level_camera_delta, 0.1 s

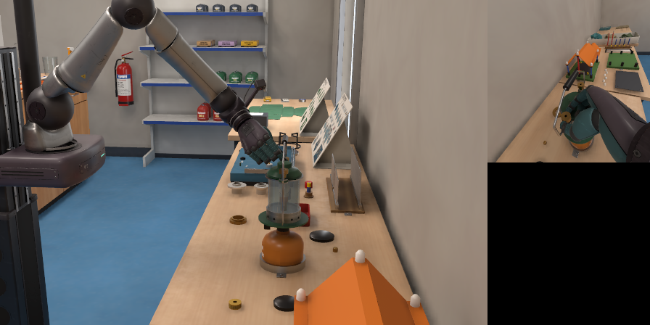R 103 362 1352, 70 71 1, 2 0 -100, 8, tips 15 30 124, 15 63 125, 6 43 74, -10 40 66, -21 39 59. Base. Camera 632, 0 27 96, 100 0 0

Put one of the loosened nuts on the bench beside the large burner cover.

R500499501500497500492t501512497i501490497m500500497r500500498l501500498 B500500500
